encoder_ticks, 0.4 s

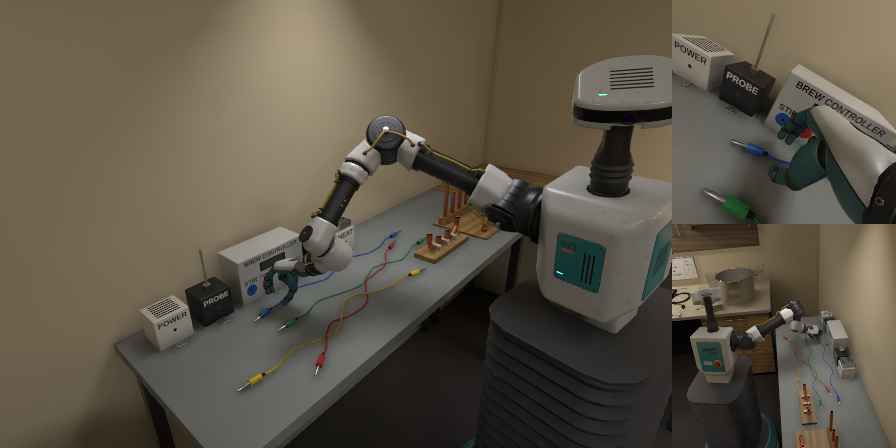R joints -29 124 100 -136 56 -43, 474 -566 52, 29 -22 -93, 25 -92 30, 40, tips 15 20 125, 23 74 125, 6 74 125, -10 40 66, -21 39 60. Torso joints 227. Base. Camera 875 294 661, -52 -75 -40, -81 59 -4
1718,3456,3184,502,2690,1557,40,15,20,125,23,74,125,6,74,125,-10,40,66,-21,39,60,227,0,0,2048

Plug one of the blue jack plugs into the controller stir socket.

1632,3504,2947,915,2529,1171,31,15,23,125,24,72,125,6,70,125,-10,41,66,-21,39,60,227,0,0,2048
